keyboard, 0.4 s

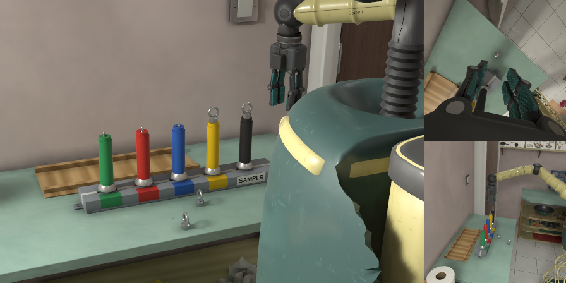R 201 522 1562, 0 100 -1, 71 -1 -70, 42. Base. Camera 709, 1 38 92, 100 -2 0

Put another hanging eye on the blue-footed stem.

> d14 f82 w10 q2
